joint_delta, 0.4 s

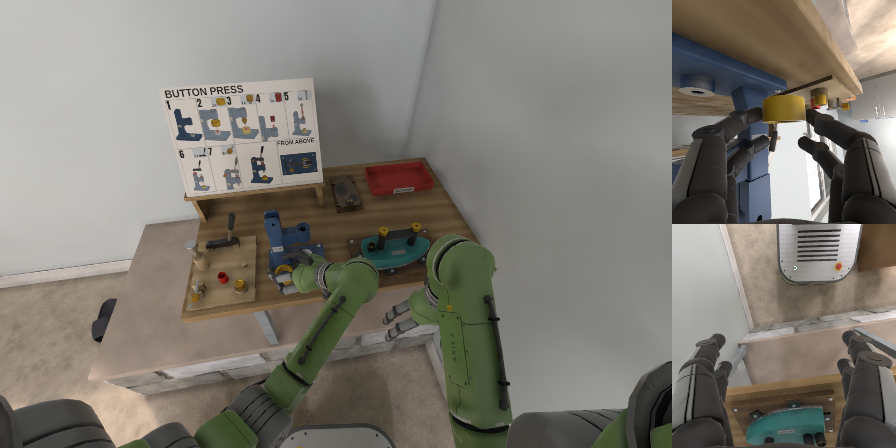R joints 0 -61 90 88 105 164 15, 335 -197 98, 0 0 -100, 0 100 0, 126, tips 18 -74 147, 18 74 147, -18 74 147, -18 -74 147. L joints -39 4 16 90 67 135 110, 507 127 79, 45 73 -51, -82 56 9, 43, tips 18 29 147, 18 -30 147, -18 -25 146, -18 25 146. Torso joints 670. Base. Camera 109 -3 706, 66 -2 -75, -3 -100 0

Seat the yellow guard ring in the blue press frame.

R500499500501500500500500 L473684430306547459611484t500494499i500510498m500504499r500495499 B500500500
